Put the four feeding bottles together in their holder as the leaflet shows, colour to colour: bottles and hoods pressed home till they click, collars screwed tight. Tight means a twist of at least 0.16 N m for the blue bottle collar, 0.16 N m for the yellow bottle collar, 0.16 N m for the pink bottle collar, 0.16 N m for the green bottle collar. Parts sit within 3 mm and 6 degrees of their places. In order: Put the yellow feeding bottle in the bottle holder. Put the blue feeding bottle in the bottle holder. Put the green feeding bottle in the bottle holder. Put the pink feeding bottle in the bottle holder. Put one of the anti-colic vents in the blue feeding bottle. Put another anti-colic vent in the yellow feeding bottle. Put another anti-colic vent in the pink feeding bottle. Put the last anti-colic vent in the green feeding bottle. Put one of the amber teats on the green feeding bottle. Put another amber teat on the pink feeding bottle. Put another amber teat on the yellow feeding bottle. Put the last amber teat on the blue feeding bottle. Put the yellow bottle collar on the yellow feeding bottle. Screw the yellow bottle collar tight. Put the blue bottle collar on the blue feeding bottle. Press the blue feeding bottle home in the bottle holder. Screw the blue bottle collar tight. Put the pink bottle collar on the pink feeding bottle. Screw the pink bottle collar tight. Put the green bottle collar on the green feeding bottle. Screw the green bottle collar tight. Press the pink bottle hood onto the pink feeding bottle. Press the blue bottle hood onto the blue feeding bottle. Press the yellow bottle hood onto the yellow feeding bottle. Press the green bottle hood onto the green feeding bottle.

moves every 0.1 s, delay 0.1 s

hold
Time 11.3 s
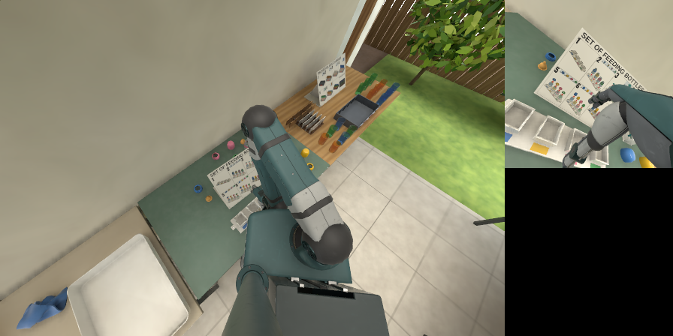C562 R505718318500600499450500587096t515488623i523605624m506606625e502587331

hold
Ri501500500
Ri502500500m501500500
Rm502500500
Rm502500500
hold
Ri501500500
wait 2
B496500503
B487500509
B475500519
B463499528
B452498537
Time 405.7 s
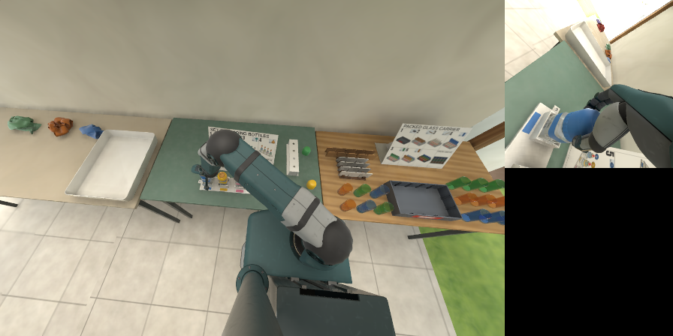C562 R424721359508596527406498534048t514514624i524577625m506578625e478591314

R501511499
hold
Rt502517498i499492499m500492499
R501508499t501506500i500497500m500497500
R501506499t500499500i500501500m500501500
R501503499t500497500i500503500m500503500
R501498500t500495500i500505500m500505500
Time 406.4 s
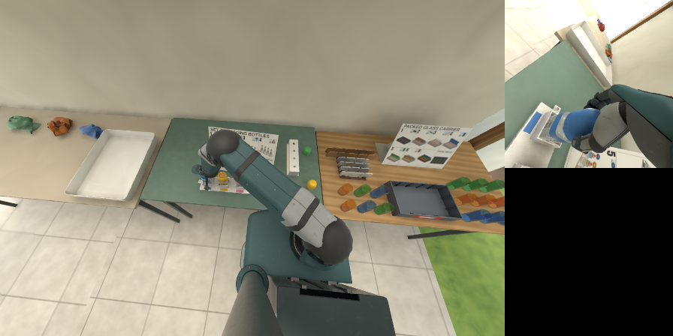C562 R425722358508596526406499534051t514513624i524579625m506580625e479591314

R501495500t501492500i500510500m500509500
R500496500t501494500i500508500m500506500
R500498500t501497500i500504500
hold
hold
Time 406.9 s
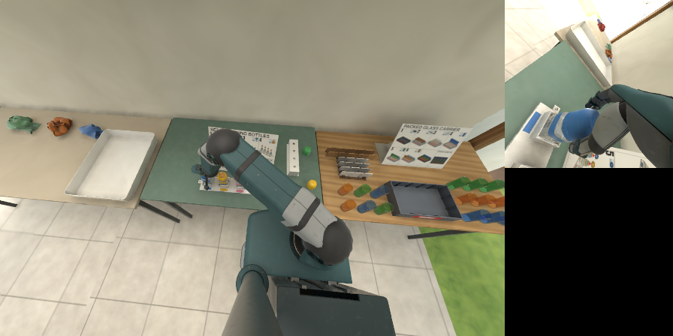C562 R425721358508596526406499534067t515506624i524588625m506588625e479590313

R501488500
R503475501500501500500
R510462505499503500500
R521456509499505500500t500502500
R535461515499508501500t500507500i500497500m500497500
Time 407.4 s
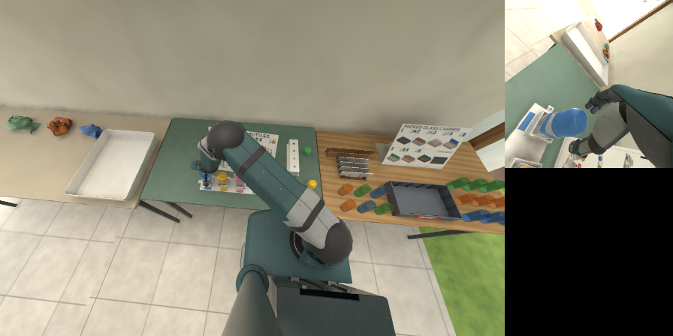C562 R428709359509596525407499536067t515506624i524588625m506588625e482582312

R547474520498511501500t500503500
R558490523497514501500t500508500i500496500m500496500
R565501523497516501500t500499500i500499500m500499500
R568508521498516501500
R570511519498516501500m500501500
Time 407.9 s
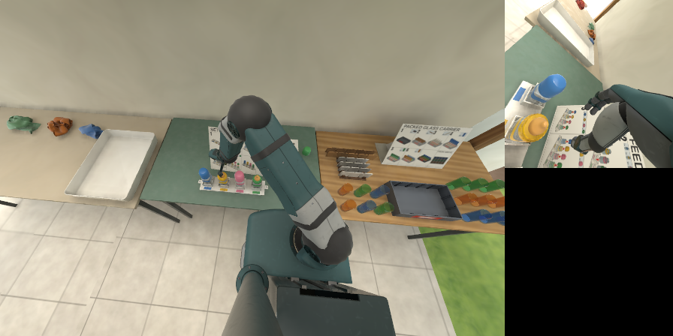C562 R455701369512597519418499557058t515511624i524584625m506584625e495568317

R571512516498517501500
R572512514498518501500
R572512510498519502500
R573512507498519502500
R573511504498519502500
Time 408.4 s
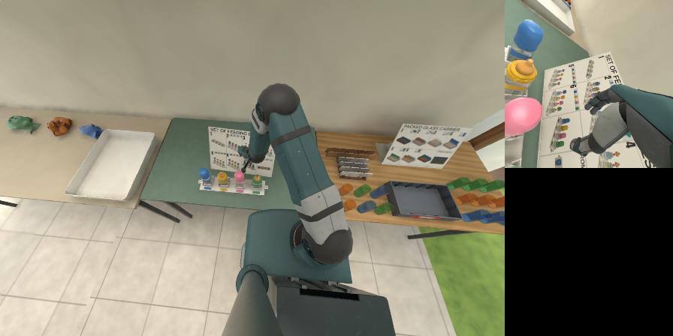C562 R491707375513598511441499581061t515509624i524584625m506585625e511569328

R574511502498520502500
R574512498499521502500
R574512495499521502500
R573512492499521502500
R573512490499522503500
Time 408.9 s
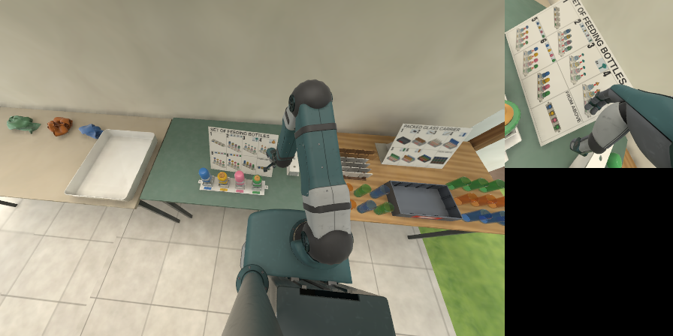C562 R528713374511599503474500597061t515509624i524584625m506585625e532572336

R573512487500523503500
R573511484500523503500
R572512480500523503500
R570513478500524503500
R569516475501524503500
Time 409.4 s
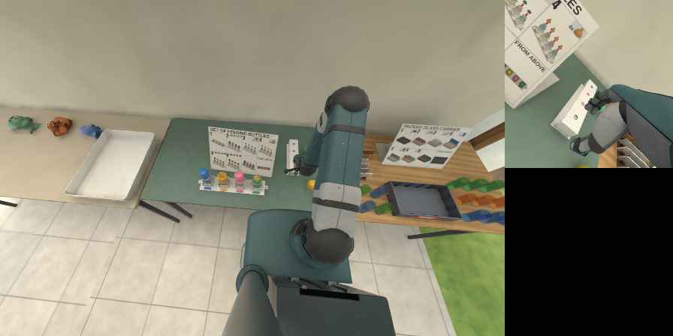C562 R564719366505600499516500599061t515509624i524584625m506585625e558577337

R567520474501523503500
R557529475501520502500
R544535480501515501500
R527536487500509500500
R513530494500504500500
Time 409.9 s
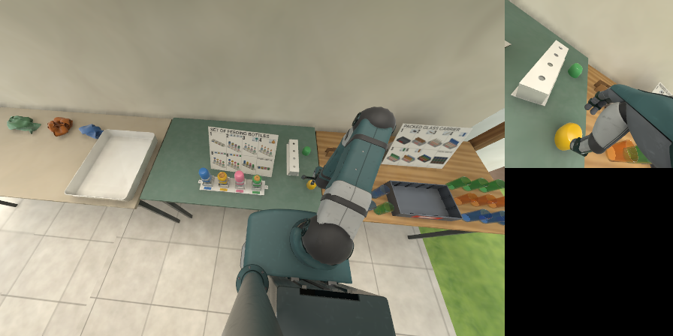C562 R591733355500600500549500587061t515509624i524584625m506585625e582590333

R504517498
R501506499
hold
hold
R500508500
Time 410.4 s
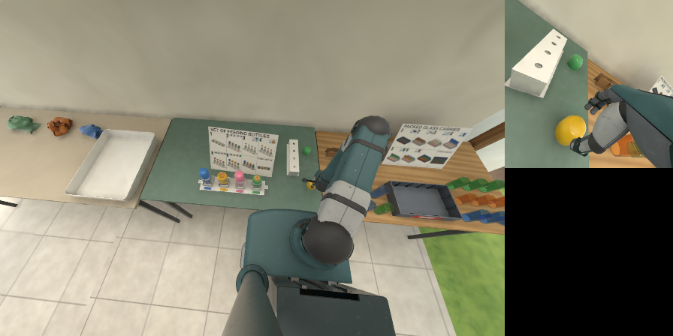C562 R593739354500600500551500586061t515509624i524584625m506585625e585599334

R498516500
R498521500
R499522500t500506500i500495500m500495500
R500520500
R500516500i500495500m500495500
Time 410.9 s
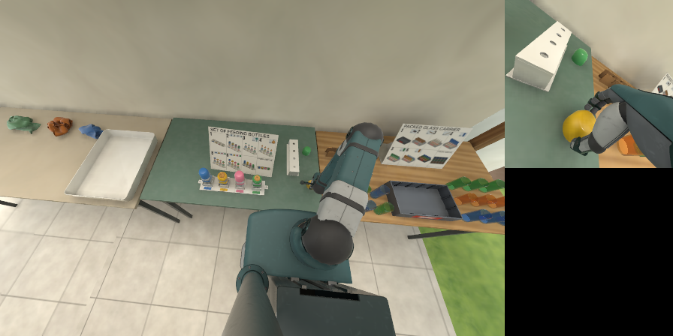C562 R592748354500600500551500586055t515512624i524582625m506582625e585607334

R500509500t500504500i500495500m500495500
R500504500i500498500m500499500
Rt501512499i500495499m500496499
Rt501520497i499492499m500492498
Rt501521496i499491499m500491498
Rt501522496i499489499m500489498
hold
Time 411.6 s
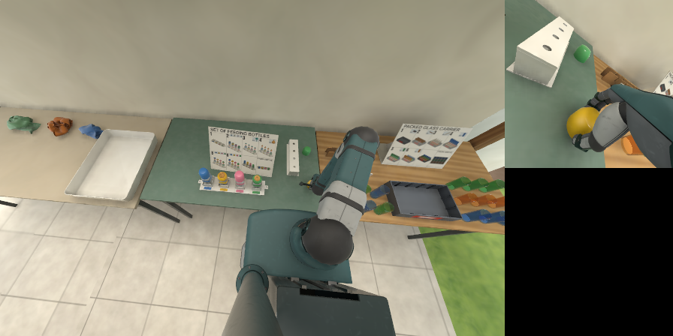C562 R592752354500600500551500586047t515517624i524578625m506579625e585611335

hold
R498487502500499500500
R494472504500497500500
R484459512500494500500
R473455520500491500500
R462457526500488500500
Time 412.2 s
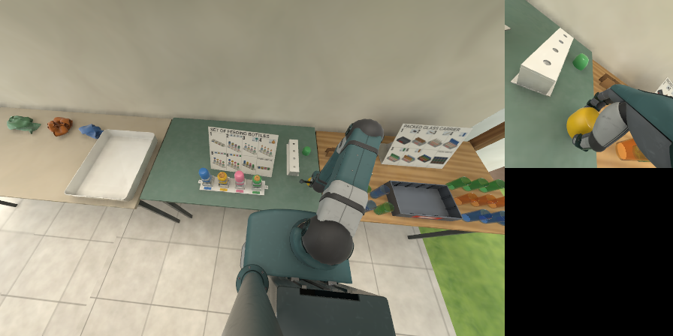C562 R589741356500600500547500588046t515517624i524577625m507578625e582601336

R453463528500486500500
R448468528500485501500
R444472527500485501500
R440476524500484501500
R437478521500484500500
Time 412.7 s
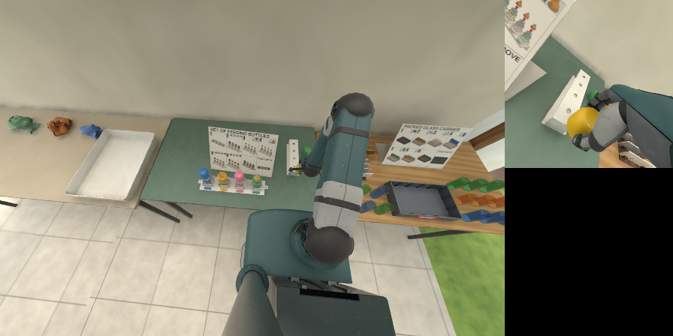C562 R566722370500600500524500597046t515517624i524577625m507578625e562581338

R436480517500484501500
R434481514500485501500
R433483510500484501500
R432484506500484500500
R432485501500485501500
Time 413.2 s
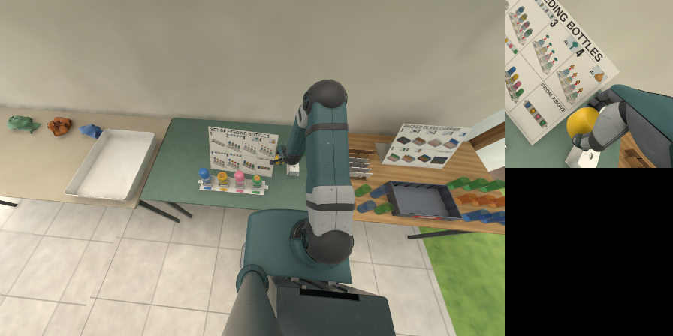C562 R533711378500600500495500600046t515517624i524577625m507578625e539572336

R431485498500485501500
R432486494500485500500
R432488490500485500500
R432489487500485501500
R433490483500485501500
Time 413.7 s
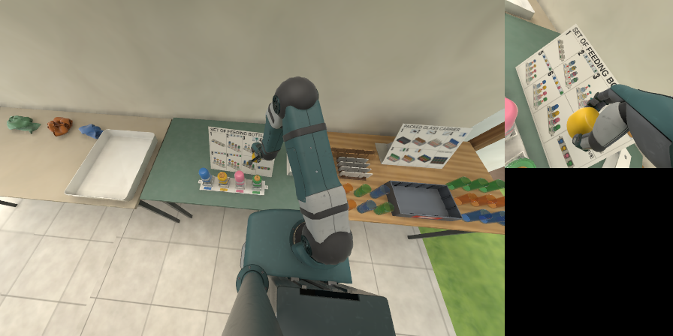C562 R499704377501600500467500594046t515517624i524577625m507578625e519566329

R434492478500485500500
R435495475500485500500
R438501472500486501500t503521496
R442508470500487501500
R454518474499490500500
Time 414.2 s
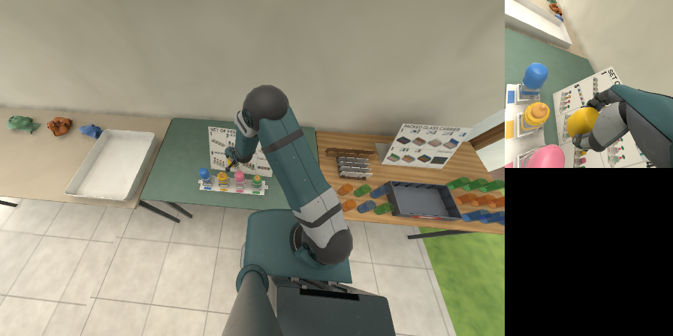C562 R466701366500600500443500582046t515517624i524577625m507578625e502565320

R468526481499493500500
R483528489500496501500
R493525494
R498515498
R500506499
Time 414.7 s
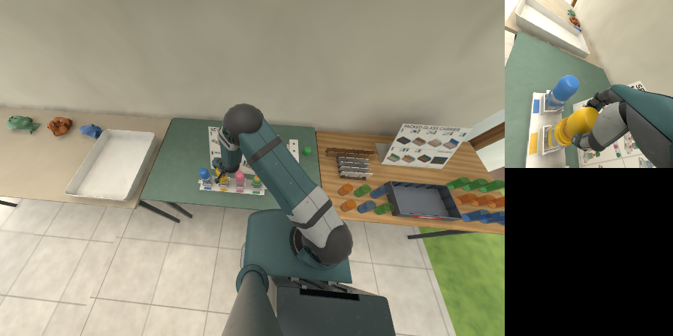C562 R452713357500600500433500575046t516516624i524578626m507578625e491576319

hold
hold
R500505499499500500500
R500510498t500521496i499489498
R500511498499500499500
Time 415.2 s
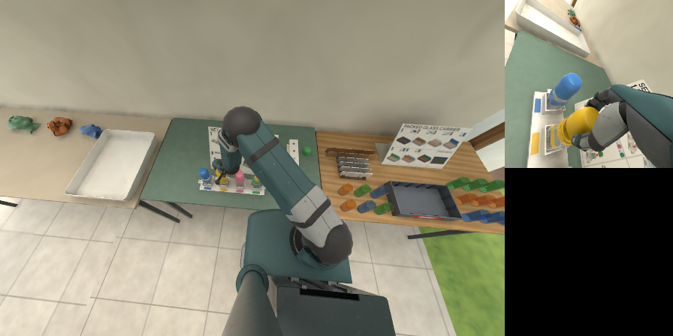C562 R451715357500600500434500575048t517516624i524578626m507579625e490578319

R500509499
R500507500500500500500
R500506500
hold
hold
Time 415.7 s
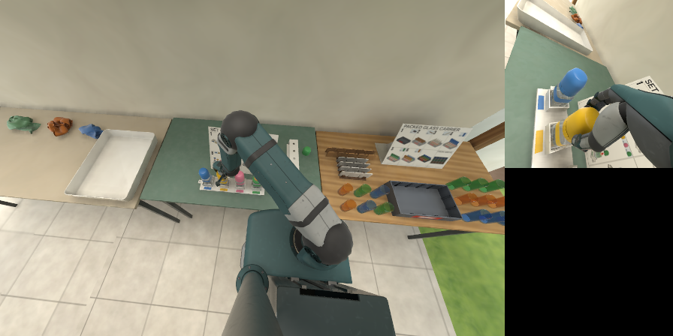C562 R451720357501600499434501575048t516515624i524578625m507579625e489582320

hold
R501504500
R501508500
R501510499
R501513499
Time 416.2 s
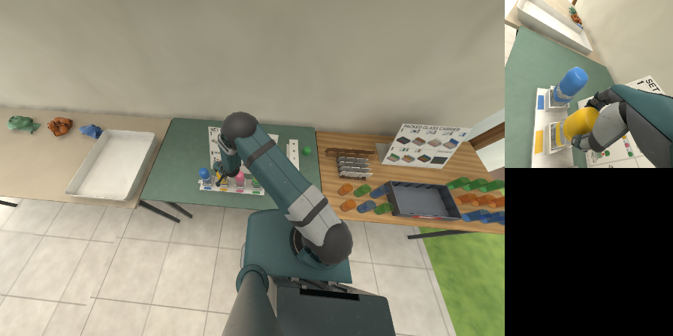C562 R451721357500600499434500575048t516515624i524578625m507578625e489583321

hold
R501511499
hold
hold
R501507499t500512499i499495500m500495500
R501505499t499500500i500499500m500499500
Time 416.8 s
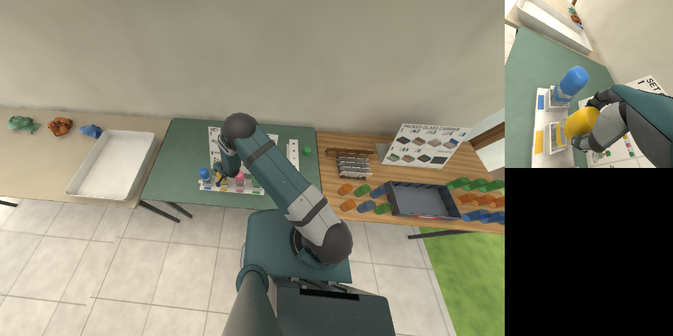C562 R451721357500600500434500575048t516514624i524577625m507578624e488584321

R501503499t500498500i500502500m500502500
R501500499t500496500i500504500m500504500
R501497499t500492500i500509500m500508500
R501496500t500493500i499509500m500508500
Rt500496500i500505500m500505500
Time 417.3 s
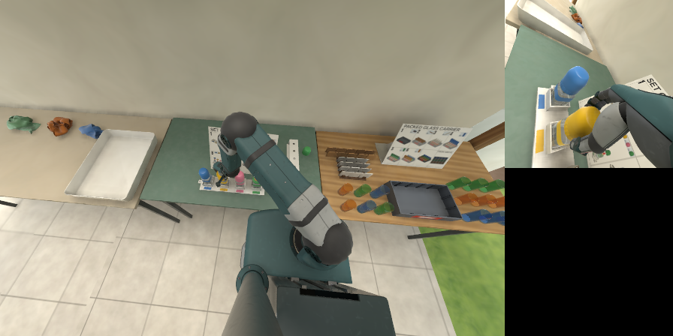C562 R451721356500600499434501575062t515508624i524585625m507585625e489583321

R500499500i500501500m500501500
hold
hold
hold
R500495500e500495500
R500487500e500487500
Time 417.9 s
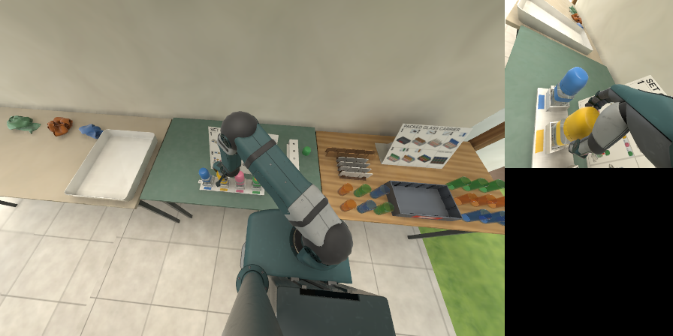C562 R451720356501600499434501575067t515505624i524588625m507588625e489583320

R500479500e500480500
R501475500e501475499
R500475500e501476499
R500477500e500478499
R500480500e500480500
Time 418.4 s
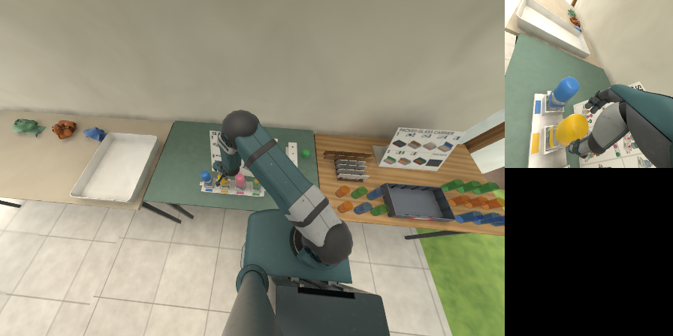C562 R451719356501600499434501575067t515505624i524588625m507588625e489582320

R500486500e499485502
hold
hold
hold
hold
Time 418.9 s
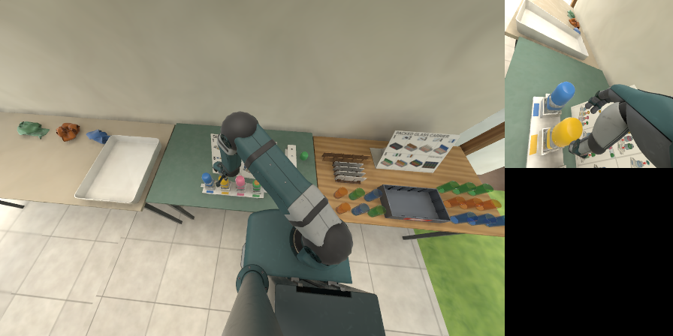C562 R451720356501600499434501575067t515505624i524588625m507588625e489583320

hold
R502488502500501500500
R505476507500502500500t500501500i500499500
R513468520500505500500t500507500i499497500m500497500
R524466532500508500500t500503500i500497500
R533470543500511500500t500508500i500496500m500496500
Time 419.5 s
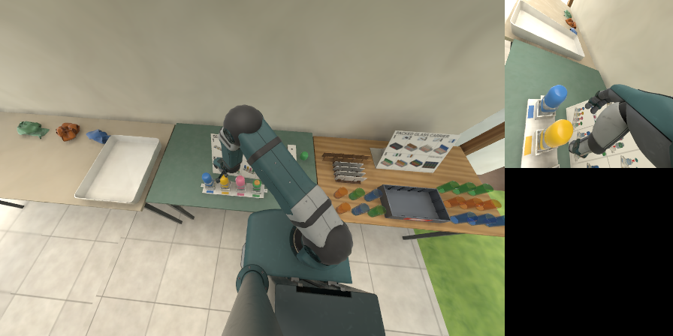C562 R454712360500600499436501577064t515507624i524587625m507587625e493575320

R540476548500512500500t500499500i500499500m500500501
R546483550500513500500
R550488549500513500500i500501500m500501500
R554491547500513500500
R557493544500513500500
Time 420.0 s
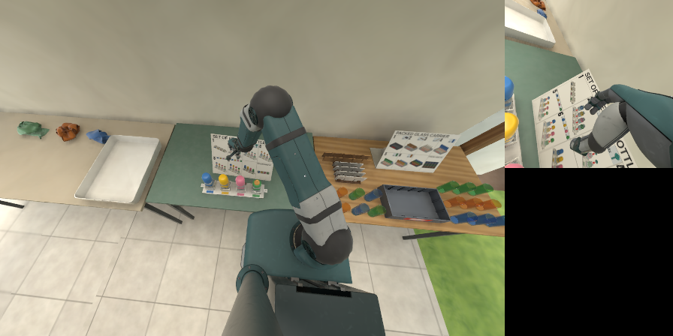C562 R474700384500600499455501589060t515509624i524584625m507585626e509569326

R560495541501513500500
R561497538501513500500
R563499534500513500500
R564500532500512499500
R566501528501512499500
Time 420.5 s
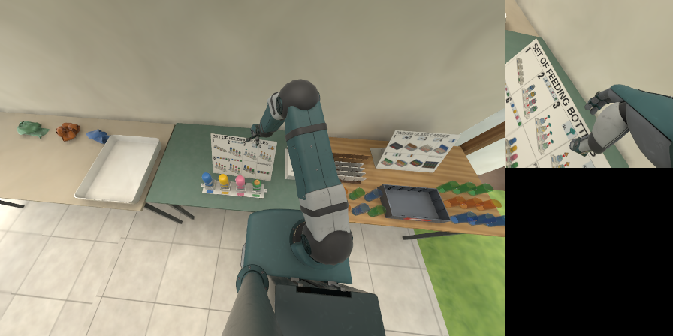C562 R504698405499600499478501598061t515509624i524585625m507585625e525570333

R567502525501512500500
R568504521501513500500
R570506519501512500500
R570509515500512499500
R569512511500512500500
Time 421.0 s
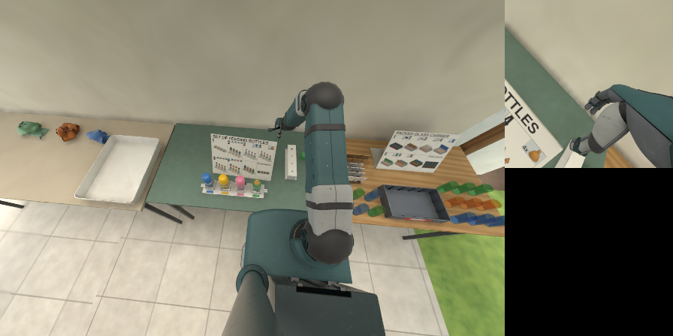C562 R538700418499600500501500600061t515509624i524585625m507585625e543576338

R568516508501511500500
R568520505501511499500
R566526502500510499500
R562532500500510500500
R554542498501509500500
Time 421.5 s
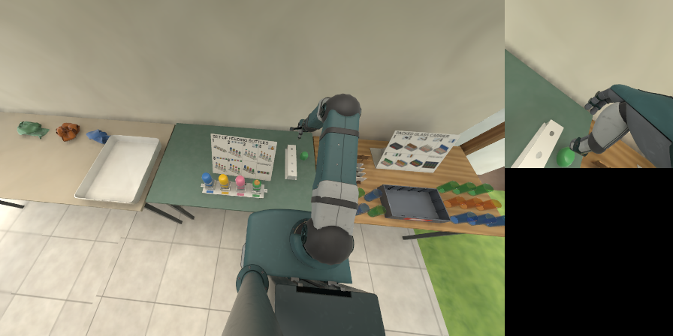C562 R573709423500600499521501598061t515509624i524585625m507585625e560587341

R546549497501507499500
R532551497501505499500
R519547497
R508535498
R503521499
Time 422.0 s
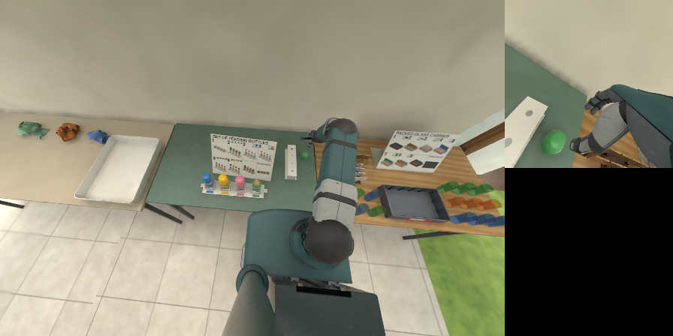C562 R594733422500600499532501595061t515509624i524585625m507585625e570612341

R500510499501500500500
hold
hold
R500499501500500500500
hold
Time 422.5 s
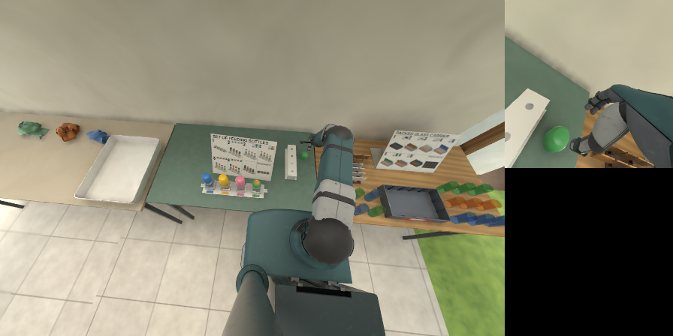C562 R594739421500600500533500594061t515509624i524585625m507585625e571618341

R500500500
hold
R500505500e500505500
R500513500e500513500
R500521500e500521500
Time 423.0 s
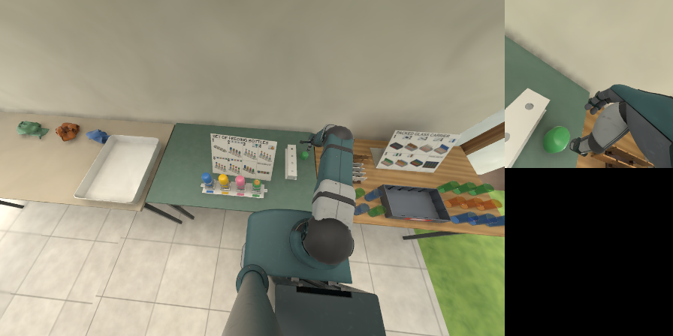C562 R595739422500600500533500594061t515509624i524585625m507585625e571617341

R500525500e500525500
R500527500e500527500
R500524500e500525500
R500519500e500519500
R500511500e500511500
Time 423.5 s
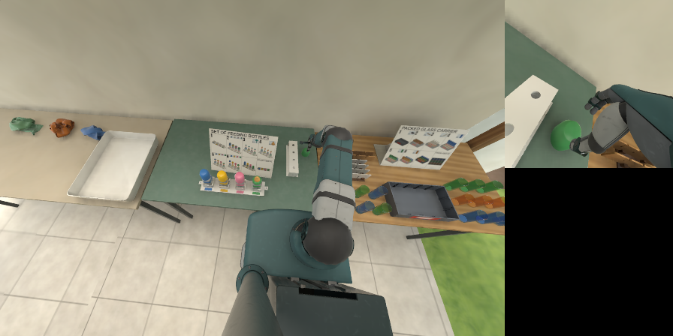C562 R595741421500600500533500594061t515509624i524585625m507585625e571618341

hold
hold
hold
hold
R498507496
R496514492
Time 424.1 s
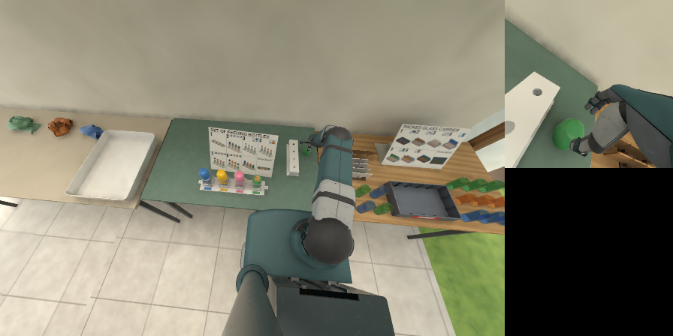C562 R595740422500600500533500594061t515509624i524585625m507585625e571619341

R496520493
R498523497t500505500i500495500m500495500
R499522499
R500518500t500505500i500495500m500495500
R500510500t500504500i500495500m500495500
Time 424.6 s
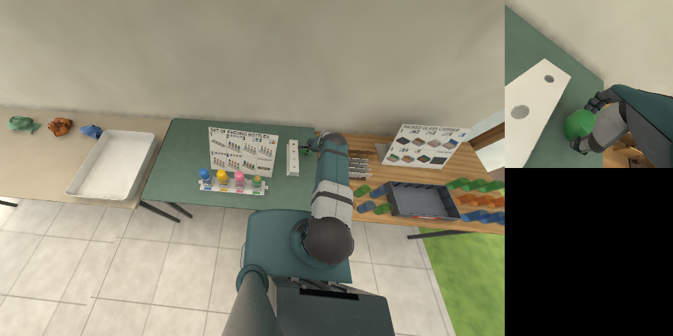C562 R593750419500600500533500594054t515512624i524581625m507582625e570628340

R500504500t500499500i500495500m499500500
Rt500503500i500499500m500499500
Rt500512499i499496500m500495499
Rt501521497i499492499m500491498
Rt502522497i499491499m500491498
